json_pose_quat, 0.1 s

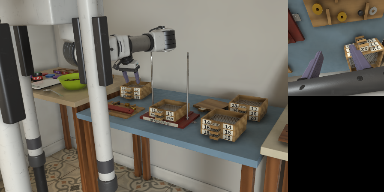R 815 196 155, 32 -1 -95, -1 100 -2, 60. Base. Camera -428 -625 535, 82 49 -30, 51 -86 -4
{"arm": {"position": [0.815, 0.196, 0.155], "rotation": [0.160, -0.006, 0.987, -0.007], "gripper": 0.060}, "base": [0.000, 0.000, 0.000]}

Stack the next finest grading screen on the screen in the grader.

{"arm": {"position": [0.860, 0.234, 0.157], "rotation": [0.177, -0.016, 0.984, -0.002]}}
